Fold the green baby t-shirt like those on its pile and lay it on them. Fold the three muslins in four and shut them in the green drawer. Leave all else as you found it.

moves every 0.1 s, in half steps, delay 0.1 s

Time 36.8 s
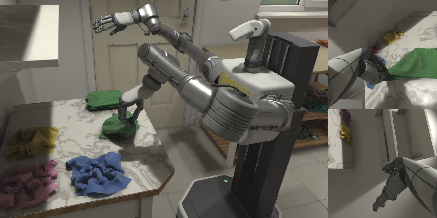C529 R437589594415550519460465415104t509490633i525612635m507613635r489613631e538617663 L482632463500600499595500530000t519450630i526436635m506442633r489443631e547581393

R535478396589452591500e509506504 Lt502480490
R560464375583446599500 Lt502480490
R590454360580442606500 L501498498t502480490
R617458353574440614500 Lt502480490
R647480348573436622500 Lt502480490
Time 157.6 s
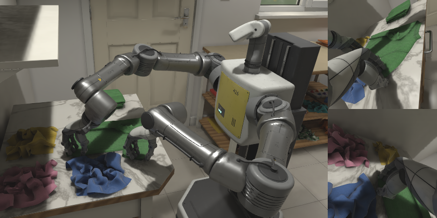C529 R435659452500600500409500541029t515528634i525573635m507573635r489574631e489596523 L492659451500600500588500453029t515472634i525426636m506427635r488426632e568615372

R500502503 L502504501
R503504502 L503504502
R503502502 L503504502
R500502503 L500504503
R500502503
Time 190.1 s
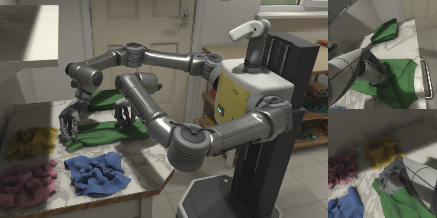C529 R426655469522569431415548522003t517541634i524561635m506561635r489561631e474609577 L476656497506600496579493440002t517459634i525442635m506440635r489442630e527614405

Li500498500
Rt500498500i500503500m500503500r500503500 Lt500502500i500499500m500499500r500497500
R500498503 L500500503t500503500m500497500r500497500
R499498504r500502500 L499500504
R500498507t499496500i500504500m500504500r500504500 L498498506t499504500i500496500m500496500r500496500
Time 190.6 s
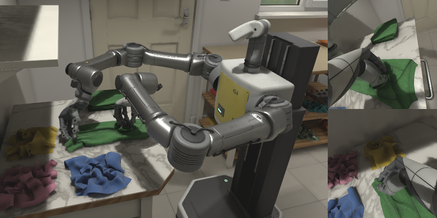C529 R426655469522569431415548522010t516537634i524564635m506564635r489565631e474609577 L476656498506600496579493440010t516463634i525436635m506436635r488436632e527614405

R500498507t500498500i500502500m500502500r500502500 L497498508t500502500i500498500m500498500r500498500
R500498507t499495500i500505500m500505500r500505500 L497498510t499504500i500495500m500496500r500495500
R500498507t500498500i500502500m500502500r500502500 L497498510t500502500i500498500m500498500r500498500
R498498509t499495500i500505500m500505500r500505500 L496498509t499504500i500495500m500496500r500496500
R497498510t500498500i500502500m500502500r500502500 L496498512t500501500i500499500m500499500r500499500
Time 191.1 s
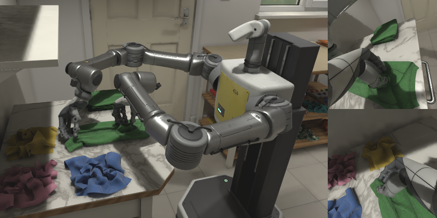C529 R425655471522569431415548522021t516532634i524569635m506569635r489570631e474610579 L475656500506600496579493440020t516467634i525431635m506431635r488431632e525614407

R496498515t499495500i500505500m500505500r500505500 L493498520t499504500i500496500m500496500r500496500
R495498519t500498500i500502500m500502500r500502500 L491498526500502503500t500502500i500499500m500498500r500498500
R495498524t499496500i500504500m500504500r500504500 L488498529502500504500t499505500i500495500m500495500r500495500
R495496524502498501500t500498500i500501500m500501500r500501500 L491498526504500505500t500501500i500499500m500499500r500499500
R494490521508494506500t499497500i500503500m500503500r500503500 L493494515502496504500t499504500i500496500m500496500r500496500
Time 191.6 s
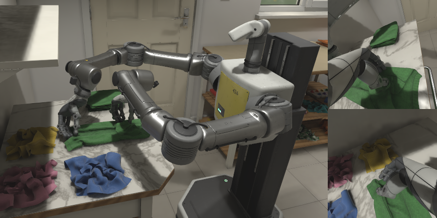C529 R423655476522570432415548522031t515527634i525574635m506574635r489575631e474610583 L472656506504600497579495439030t515472634i525426635m506426635r488426632e522614412

R494484518514492511500 L496486502502492504500t500501500i500499500m500499500r500499500
R495472516521488516500t500498500i500503500m500503500r500503500 L499472494502488504500t499503500i500497500m500497500r500497500
R495462516527486518500t500498500 L499460492502486504500t500501500i500499500m500499500r500499500
R495452516528486519500i500502500r500502500 L497452488500486503500t500503500i500497500m500497500r500497500
R497452518525486519500t500498500m500501500 L497452485502486501500t500501500i500499500m500499500r500499500
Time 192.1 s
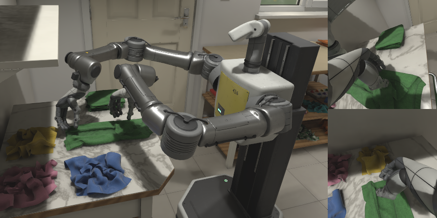C529 R421649481519582446408534520036t514525634i525577635m506577635r489578631e475604582 L470650506501600499585498447035t514474634i525424635m506424635r488423632e522610413

R494458521524484518500i500501500m500501500r500501500 L498456483502484501500t500503500i500498500m500498500r500498500
R493464525524482518500t500498500i500501500m500502500r500501500 L497462480500484503500
R494468531523478515500 L496466472500484503500i500498500m500498500r500498500
R496470538520474513500 L498470463500482500500
R499474544520474513500 L498474453500482500500
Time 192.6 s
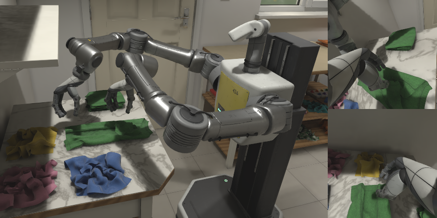C529 R419640489513594467402516509040t514523634i525579635m506579635r489579631e477594581 L469640500500600500591500459040t514477634i525421635m506421635r488420632e524603411

R500474550520474513500t500499500i500501500r500501500 L498474443500482500500t500501500m500499500
R503474552519472512500 L501476433500482500500
R503476558519472512500m500501500r500501500 L504478422500482500500t500501500i500499500r500499500
R506478565519474512500 L503480414500482500500
R506480568519474512500t500499500i500501500r500501500 L502480411498482499500t500501500m500499500
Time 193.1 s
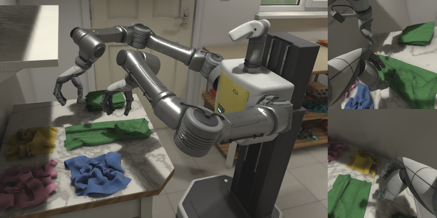C529 R418635503507599486401505487042t514522634i525580635m506580635r489580631e480590590 L468634483500600500597500475042t514478634i525420635m507420635r488419632e531599402

R507482563517476511500 L504484415498484499500
R507486556516480509500 L504488425499486502500
R505490539511486506500 L503494444499490502500
R503494525508492503500 L502496464
R501498511 L501498486498498499500
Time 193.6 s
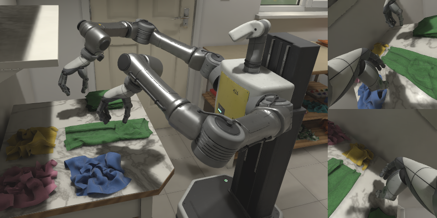C529 R419631518500600499405500470043t514521634i525581635m506580635r489581631e484588603 L469631465500600500599500487043t514479634i525420635m507419635r488419632e542598391

R502498504 L501498496
hold
hold
R510498503500498500500 L506498502
R519498505500496500500 L512500504502502501500
R536498510499492502500 L521502509502504501500
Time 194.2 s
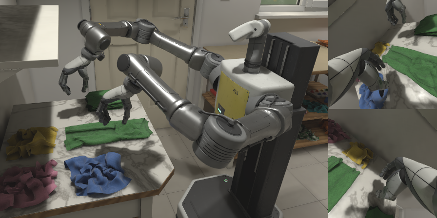C529 R420631519500600501405500469043t514521634i525581635m506580635r489581631e485588604 L469631464500600499599500487043t514479634i525420635m507419635r488419632e542598390

R550500510499488502500 L529504512502506501500m500501500
R563502513499486502500 L536506515500508500500
R569502512500484500500 L539508518499508502500
R571504512500484500500e522496540 L538510519500508503500
R571506509498484499500 L538510519502508501500
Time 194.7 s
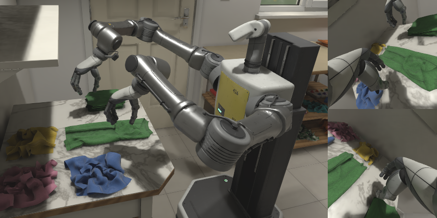C529 R432632522498600500409498459043t514521634i525581635m506580635r489581631e489588613 L476633467499600500598501482043t514479634i525420635m507420635r488419632e545598388

R571506506497482500500 L537512518502508501500
R571508506499482502500t500501500r500499500 L534512518502508501500r500501500
R569510505500482500500i500499500m500499500 L533512520502508501500
R568510504500484500500 L533512520502508501500
R566512503500484500500 L530516520500508500500
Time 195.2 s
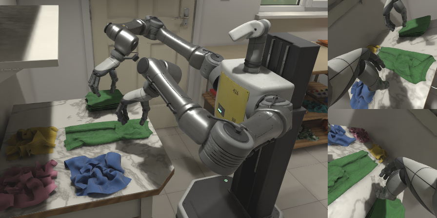C529 R450634524497600498416497446043t514522634i525581635m506580635r489581631e495588623 L484636472497600501597503475043t514479634i525420635m507420635r488420632e546600387

R566512500498482499500 L530516520500508500500
R565512497498482499500 L529516522500506503500
R565516497497482500500 L527516521500506503500
R565518494499482502500e510500513 L527518521
R566522490500482500500 L526520522502504501500
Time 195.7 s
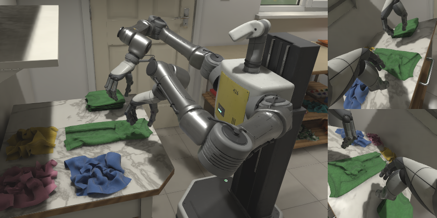C529 R467638524496600497425495434041t514522634i525580635m506580635r489580631e499589629 L491641478495600501595505469043t514479634i525420635m507420635r488420632e545602387

R565524484500482500500 L525520524502506501500
R563528483498482499500 L522522524502506501500
R563528483497480500500 L521522526502504501500
R563530480497480500500 L521522526502504501500
R559528479499484502500 L517522523500504503500
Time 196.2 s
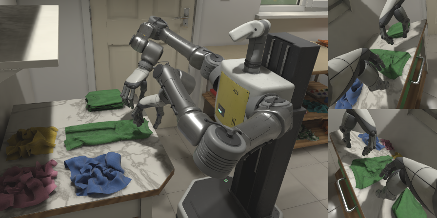C529 R483645520496600495437494422041t514522634i525580635m506580635r489580631e499590629 L497647484495600503593506465043t514479634i525420635m507420635r488420632e543604389

R549526482500486500500 L515520519499504502500
R535518487500490500500 L510514513
R522510491500494500500 L508508509500502500500
R511504496500496500500
hold
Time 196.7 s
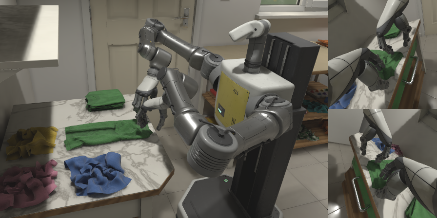C529 R494651516496600494447493416041t514522634i525580635m506580635r489580631e495592626 L500651489494600502592507462043t514479634i525420635m507420635r488420632e539606391

R503498500
hold
hold
R498512499 L500512500
R494524498 L496524499
R493532500e492512497 L494532498
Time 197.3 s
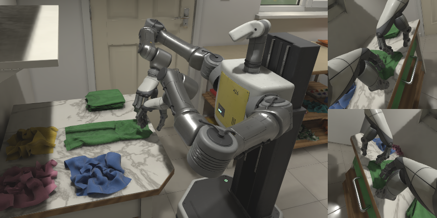C529 R494652516496600494447493415041t514522634i525580635m506580635r489580631e495592626 L500652489494600502592507462043t514479634i525420635m507420635r488420632e539607391

R493530500 L495530496
R497518500 L500520497
hold
hold
hold
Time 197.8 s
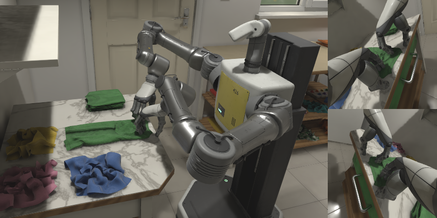C529 R492658516496600494447493415041t514522634i525580635m506580635r489580631e494594625 L498658488494600502592507462043t514479634i525420635m507420635r488420632e539611391

R503500500
R503502500 L500500500
R503504500 L502502501
R501504498 L503504500
R501504498 L503504500
R501502498 L501504498
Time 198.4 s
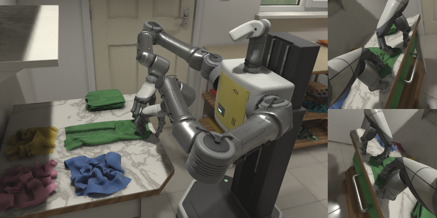C529 R492659516496600494447493415041t514522634i525580635m506580635r489580631e494595625 L498659488494600502592507462043t514479634i525420635m507420635r488420632e539611391

R503502500 L503504500
R503504500 L503504500
R503504500 L502504501
R501504498
Rt500503500i500497500m500497500r500497500 Lt501496500i500503500m500504500r500504500
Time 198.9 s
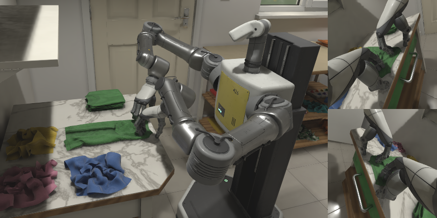C529 R492660516496600494447493415041t514522634i525580635m506579635r489580631e494596625 L498660488494600502592507462043t514479634i525420635m507420635r488420632e539612391

Ri500499500m500499500r500494500 Li500504500
Rt501508499i500496500m500499500 L501500498t500499500i500501500m500501500
Rt501515497i500493499m500497499r500496500 Lt500495499i500502500m500501500r500505500
Rt502519496i499491498m500495499 L501502498t501489498i499505499m500503499
Rt501514497i499493498m500494499r500497500 Lt501486497i499507499m500504499
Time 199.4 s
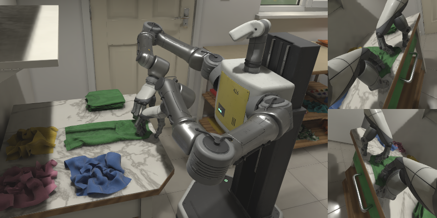C529 R492660516496600494447493415033t515528633i525575635m506578635r489574631e493596625 L498660488494600502592507462037t514475634i525422635m507423635r488425632e539612391

R503500500t499505499i500496499r500497500 Lt501489498m500504499r500502500
Rt499505499i500496500m500495500r500496500 Lt500490497i500506499m500504499r500502500
R503502500t499504499i500496500m500496500r500497500 Lt500492498i500506499m500505499r500503500
Rt499505499m500496500r500497500 L503500500t498509503i501498501m500501501r500500499
Rt499502500i500498500m500496500r500497500 L502502501t498508503i500497501m500499501r500501500
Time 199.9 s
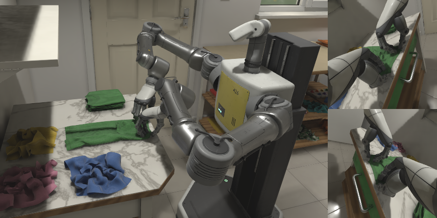C529 R492661516496600494447493415010t518542630i524566633m506571634r489570631e493596625 L498661488494600502592507462012t517458630i524432634m506429634r488429632e539613391

R502504501t498498501i500500501m500498500r500497500 L502504501t498511503i500496502r500498500
Rt498495502i500502501r500497500 L503506500t499507502i500499501m500499501
Rt498494502m500499501 L503506500t498508502
Rt498494502i501502501r500498500 L503504500t498510502
Ri501502501 Lt498511502
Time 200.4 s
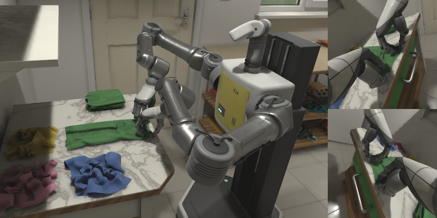C529 R492661516496600494447492415012t517539632i524566634m506569634r489565631e493596625 L498661488493600503592507462019t516464633i525429635m507429635r488428631e539613391

Rt499501500i500499500m500498501 Lt499503501i500503500m500503500r500504500
R502506501t500507498i499495498m500497500 Lt499501501i500502500m500501500r500506500
Rt500509497i499494498m500496499r500499500 Lt500495499i500504499m500502499r500506500
R502504501t500507498m500497500 Lt501489497i499507498m500504499r500504500
Rt499503499i500499500 Lt501487496i499508497m500505498r500503500
Rt499500500 L500502500t500490497i499506498m500504499
